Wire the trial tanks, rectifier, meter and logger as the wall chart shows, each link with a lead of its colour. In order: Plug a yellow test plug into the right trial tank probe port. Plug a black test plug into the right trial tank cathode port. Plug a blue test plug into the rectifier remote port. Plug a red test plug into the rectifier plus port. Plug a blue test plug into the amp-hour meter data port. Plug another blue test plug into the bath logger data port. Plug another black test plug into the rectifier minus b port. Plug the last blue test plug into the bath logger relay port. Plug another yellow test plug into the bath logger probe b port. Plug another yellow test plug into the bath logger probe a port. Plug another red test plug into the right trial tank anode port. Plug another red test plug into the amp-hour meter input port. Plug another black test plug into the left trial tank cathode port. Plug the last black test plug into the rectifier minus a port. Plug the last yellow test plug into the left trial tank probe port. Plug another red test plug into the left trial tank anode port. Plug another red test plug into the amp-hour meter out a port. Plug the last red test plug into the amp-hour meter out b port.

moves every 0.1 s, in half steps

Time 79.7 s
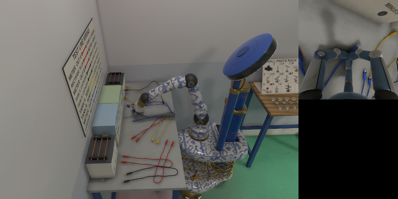C539 R467785565465585538535474590001t500491632i507504628m493506633e564699541

R500490500i494497497m510492491
R500482500t500508495m511492491
R500476500
R500474500
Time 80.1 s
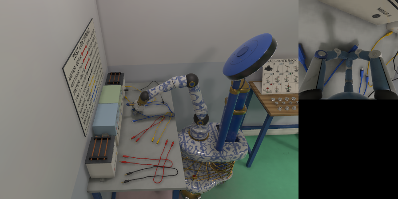C539 R467781565465585538535474590001t500491632i506503629m493506633e565699541

R500474500
R500480500
hold
hold
hold
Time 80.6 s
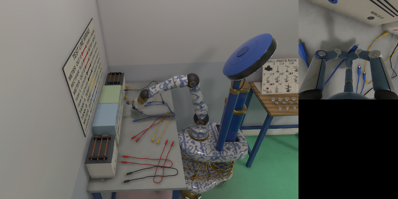C539 R467778565465585538535474590001t500491633i506503629m493506633e566698540

R499486496500492500500t500510493i491495494m513490488
R499472492501482502500t500511492i491495493m514489487
R501474483503468503500
R501484477504454505500i491495493
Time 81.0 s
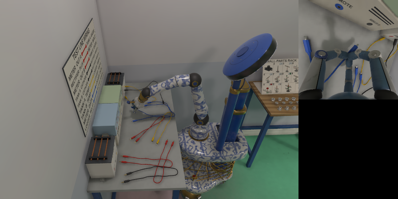C539 R467774563459585534522473594000t500492633i506503629m493507633e571697539

R500492475504446507500
R500498473503444510500
R495506472501444510500
R490510474502448508500t500511492
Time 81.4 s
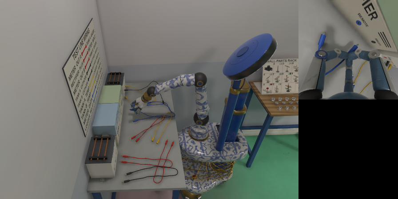C539 R467774556443581515484471594000t500492633i506503629m493506633e578696538

R471520482502460506500
R455528489499474504500
R458524494499488503500
R473512496499496503500
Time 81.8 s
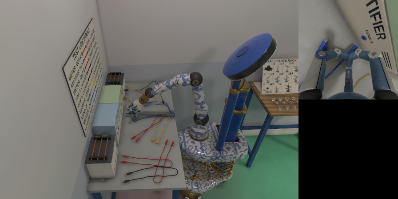C539 R459778553439579503465470589000t500492633i506503629m493507633e571697542

R487504498
R496502501
hold
hold
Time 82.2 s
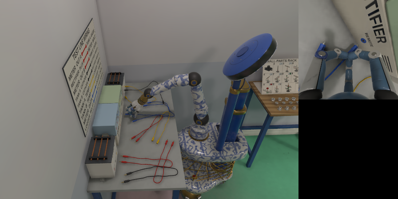C539 R457779552438579502465470589000t500492633i506503629m493507633e570698543

hold
R492494501499500498500
R484488501
R483490499501500497500
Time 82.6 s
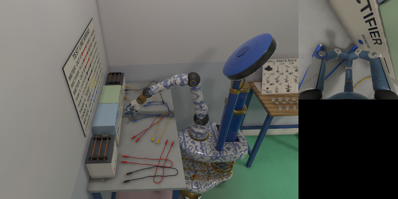C539 R455777553439579502464470589000t500492633i506503629m493507633e568698543

R485492499
R490500501
R494504506
R494506506
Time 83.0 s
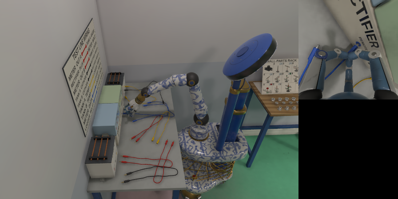C539 R453778553440580503464470588000t500492633i506503629m493507633e566699544

R493506504
hold
R497498499
R497498499
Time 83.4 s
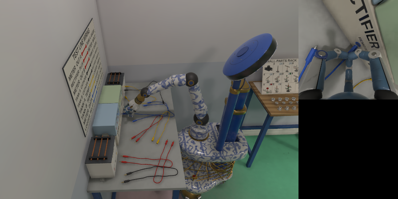C539 R452778553440580503464470589000t500492633i506503629m493506633e565699544

hold
hold
R496498499
R494498500501500502500
R490500501499500504500m515489487
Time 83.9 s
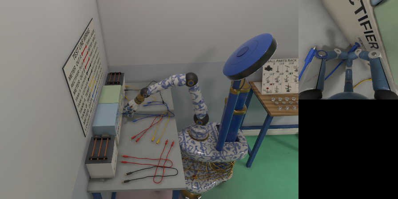C539 R451778553439579503465470589000t500492633i506503629m493506633e565699544

R489500499
R487498500
R485498499501500504500
R483500499
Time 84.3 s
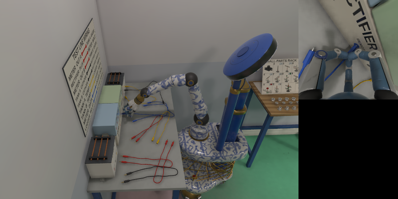C539 R450778553438578503465469589000t500491632i506503629m493506633e564699544

R481500500
R485500500
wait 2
R492500501t500510493i493496494m513491488
R496500501t500503497i499500499m505496494
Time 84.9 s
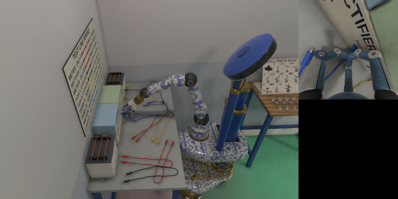C539 R450778553438578503465469588000t500491632i505503629m493506633e564700544

R498500501t500494499i507505502m495501498
R502498499t500497500i505503503m497500499
R516488499t500492501i509505504m492504501
R535476499t500493501i509505502m492504501
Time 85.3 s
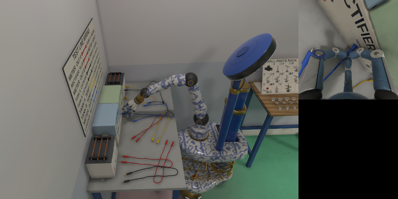C539 R450778553437578503465469588008t500487632i510506631m490506632e566699544

R559456500499500498500i506504501m494503501
R578440500498500494500
R588432499498500488500
R589432501498500482500
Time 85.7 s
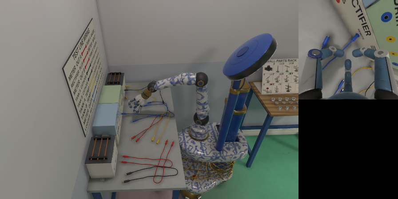C539 R464767553439579502465470589023t500481633i517510633m483509633e582695537

R589432501499500477500
R589434501499500477500
R578440500499500477500
R565452500498500480500
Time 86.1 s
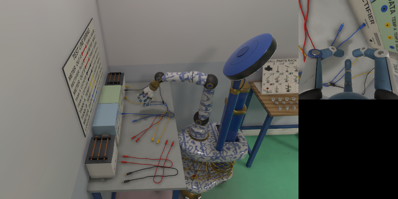C539 R486751553453588502460477589023t500480633i517510633m483509633e594695530

R544466501500500485500
R527478500499498490500
R513490500
hold
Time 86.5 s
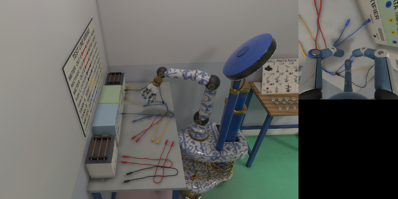C539 R493746553459591501458480589023t500480633i517510633m483509633e596695529

hold
hold
B497498500
B488493500
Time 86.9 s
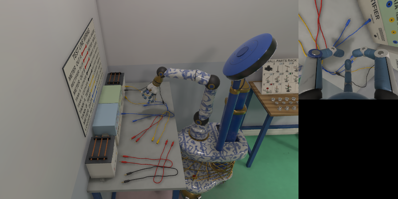C539 R493746553459591501458481589023t500480633i517510633m483509633e596695529

B478486500
B473483500
R501500502 B475485500
B483491500
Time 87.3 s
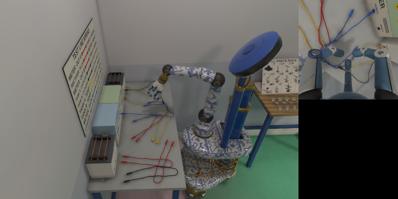C539 R505746560459591501458481589023t500480633i517510633m483509633e607695536

hold
hold
hold
hold
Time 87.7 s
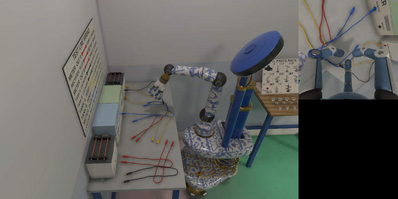C539 R506746561459591501458481589023t500480633i517510633m483509633e609695536

hold
hold
R491506486500494500500
R481514468501488502500
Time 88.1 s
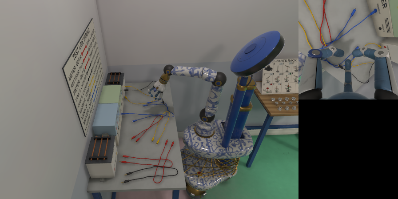C539 R505747559459591500455480587023t500480633i517510633m483509633e608695537

R470526446499480504500
R460534429500474506500
R455538420500470506500
R454538416499468504500
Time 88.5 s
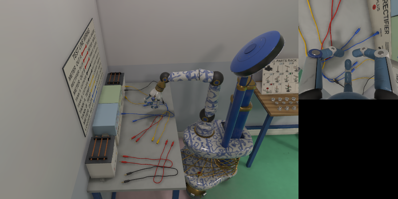C539 R496755543457590491439478577023t500480633i517510633m483509633e604695539

R452538417498468507500
R453538418498470507500
R455538418498470507500
R454540416498468507500
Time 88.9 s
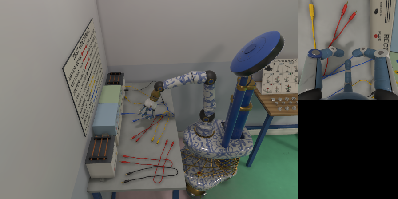C539 R486763524457588481424476561023t500480633i517510633m483509633e594695542

R452540417496468506500
R454540420496470506500
R460540433497476505500
R466538448497482505500
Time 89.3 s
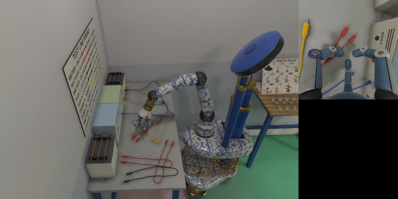C539 R476772507460587470414475544023t500480633i517510633m483509633e579698545

R474532466497488503500
R483520480499494503500
R495510491
R499502498
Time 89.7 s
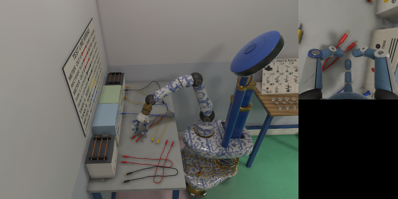C539 R473776503460586468412474541023t500480633i517510633m483509633e573700546

hold
hold
hold
R492504494501500496500
R482508489501498489500
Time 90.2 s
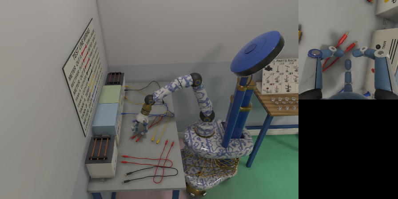C539 R473776503461586468412475541023t500480633i517510633m483509633e572701546

R472514486501498485500
R469516483501498483500
R469520481501498483500
R471524482501498485500
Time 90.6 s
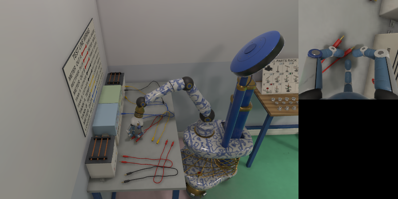C539 R466781499474591469409488539023t500480633i517510633m483509633e559707545

R482526489501498491500
R492526496t500504500i498498500m503499500
R499514498500500500500t500506500i496497500m505498500
Ri496497500
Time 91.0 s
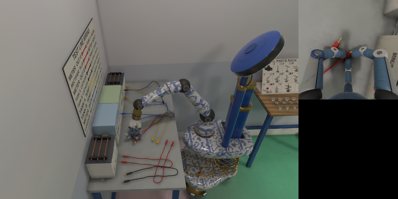C539 R464784498478592469408491538015t500486631i515508633m486508633e553711544

R499508498t500503501i495498500m505497500
Rt500498501i495498500m500499499
Ri495498500m500499499
Ri495497500
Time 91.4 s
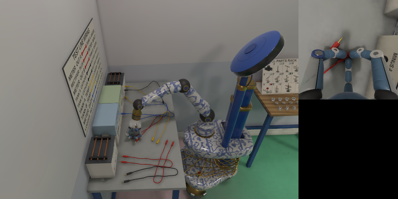C539 R464784498478592469408491538011t500486631i510506633m486508633e553711544

Rt500499501i499499499m502499499
Rt500502500i497498497m505497497
Rt500504498i495497495m508495495
Rt500505498i493496494m509494494
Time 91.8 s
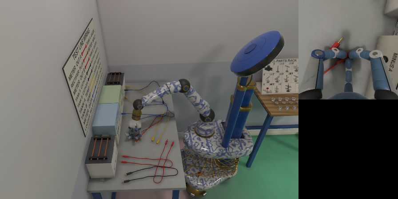C539 R464785498478592469408491538010t500487631i509505633m488509633e553711544

Rm508493494
hold
R499508498
R500506500501502502500
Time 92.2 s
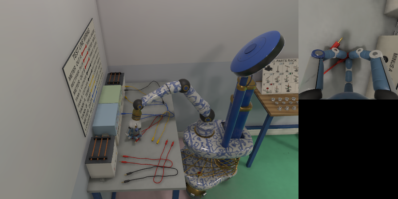C539 R464785498478592469408491539010t500487631i509505633m488509633e553711544

R495496504501508502500
R488488510501516502500
R483488518499528503500
R479496526500536500500t500506496i496498497m506492494
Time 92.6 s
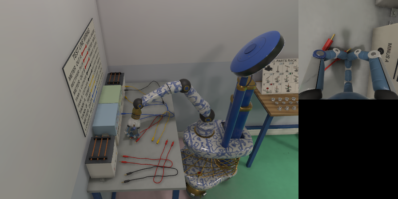C539 R461783501473592473416491553000t500490630i505502629m492504629e554710543

R480508523500530500500t500504498i496498498m505497497
R488516514501520502500t500503499m505498498
R496510508500510500500t500499500i499500500m502501500
R499504503500504500500t500494502i507504502m496504502
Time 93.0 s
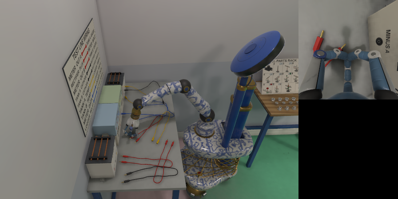C539 R459785504469592476423491564000t500490630i505503630m492504630e554710541

R498504501t500490503i512507503m492506503
Rt500490503m492505502
Rt500491503
Rt500492503
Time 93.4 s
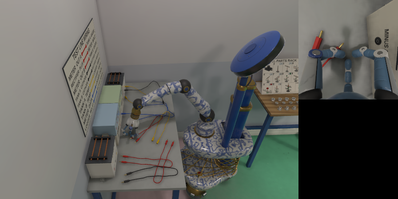C539 R459784504469592476424491564020t500482631i516509632m484509632e554710541

hold
Rt500494503
R502506499t500495504
R500502500
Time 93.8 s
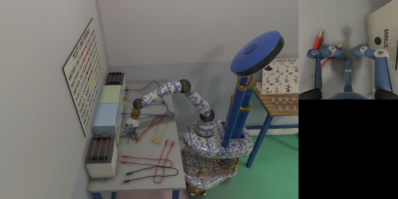C539 R459784504469592476424491564023t500480631i517510632m484509632e554710541

R500492500t500496504
R504482501t500497503
R523472505504500511500t500500501
R540468514505500522500t500503499
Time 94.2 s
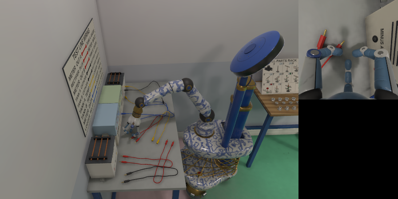C539 R462780505464591478425485564025t500477635i517510633m484509632e558708541

R548472518505500523500t500504498
R543480518505502522500
R526490510502502514500
R509496503501500504500
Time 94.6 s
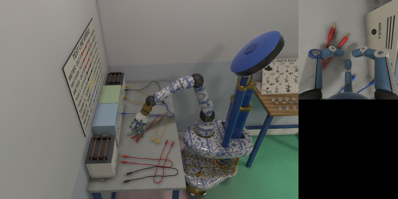C539 R469776508452585480428474564023t500480633i517510632m484509632e574700542

R500500500
hold
hold
hold
R505500496500492500500
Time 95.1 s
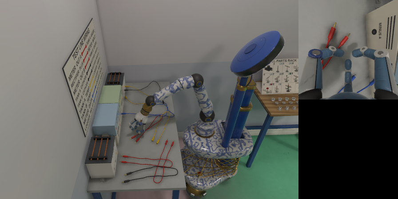C539 R469776508452586480427474563023t500480633i517510632m484509632e574700542

R512500492500484500500
R518498490500478500500
R519498488500474500500
R514500491500478500500
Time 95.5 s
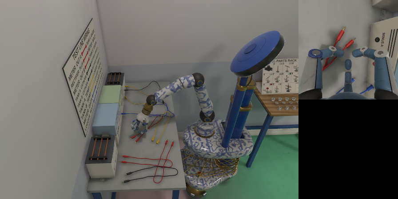C539 R473776505456586473417474550023t500480633i517510632m484509632e575700543

R509500495500486500500
R505500496
hold
hold
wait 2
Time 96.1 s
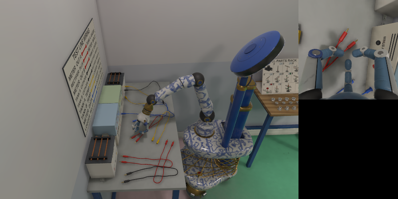C539 R474776505457586471415474546023t500480633i517510632m484509632e575699544

R496506495
R492514488
R486522483
R484526482500498500500
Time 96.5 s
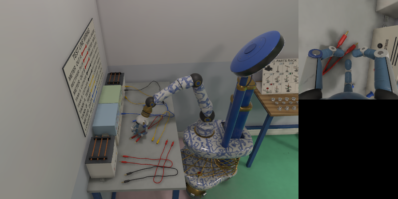C539 R472779502458586471415474546023t500480633i517510632m484509632e572701543

R486526490
R491522497e482508508
R496514501
hold
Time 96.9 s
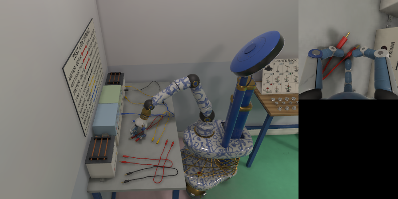C539 R470784501458586470415474546022t500480633i517510632m484509632e568702544

R500500500
hold
hold
hold
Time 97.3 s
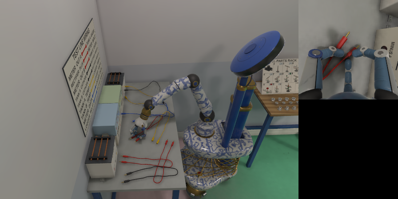C539 R470784501458586470415474546022t500480633i517510632m484509632e568702544

hold
hold
R498504501t500501499
R496506501
R497508503
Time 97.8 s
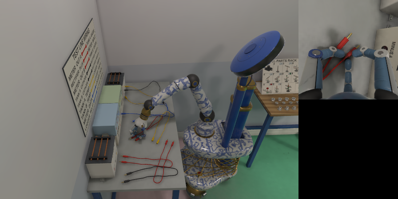C539 R469784501458586470415474546022t500482631i517510632m484509632e568703545

R497508503t500499501
R500500500
hold
Rt500498502
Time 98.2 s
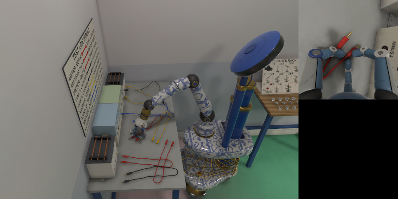C539 R469784502458586470415474546022t500481632i517510632m484509632e568703545

hold
hold
Rt500498501
Rt500500501i499499500m501500500
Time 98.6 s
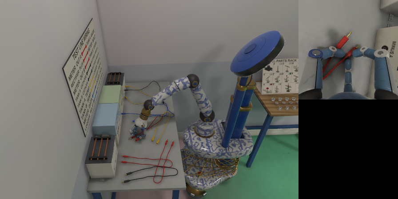C539 R469784502458586470415474546022t500481632i517510632m484509632e568703545

Rt500505500i496497500m504498500
hold
Rt500505500i496498500m504497500
Rt500504500i496498500m504497500
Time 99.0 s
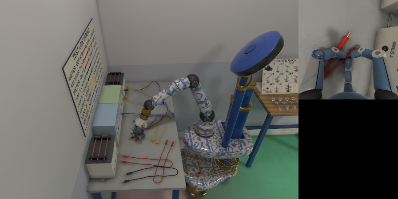C539 R469785501458586470415474546012t500487632i513507633m488507633e568703545

Rt500504500i496498500m504498500
Rt500504500i496498500m504498500
Rt500502500i496498500m502499500
Rt500499500i496497500m500500499
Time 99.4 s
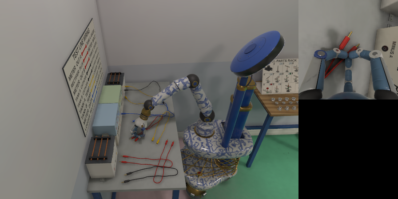C539 R469784502458586470415474546005t500489633i508505633m490506634e568703545

Rt500501499i499499499m502498498
Rt500505497i496498496m506496496
R500504500
R500504500i496498497
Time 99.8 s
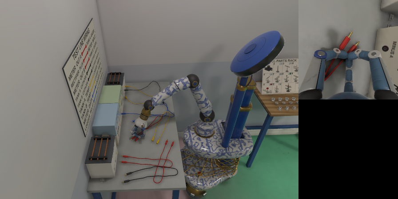C539 R469785502458586470415474546002t500490633i506503630m492507633e568703545

R500504500t500505497m505494496
R500506500i496498498m506494496
Rt500506496i496498497m506493495
Ri495497497m507493494
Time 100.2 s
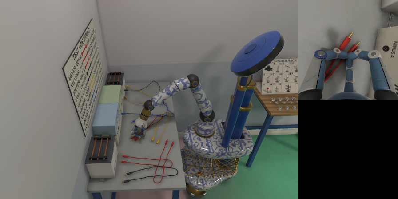C539 R469785502458586470415474546001t500490632i505503630m493508632e567703545

R499502498t500507496m507492494
R499500498t500507495i494497496m508492493
R497494499t500508495i493496495m508491493
R498488501t500509494i492496494m508491492
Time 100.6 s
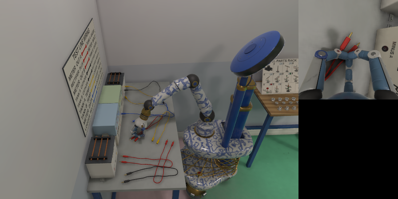C539 R469784501458586470415474546000t500492631i506502631m495505631e568703545

R500482500m508493493
R502476499t500507496
R500474500
R500480500
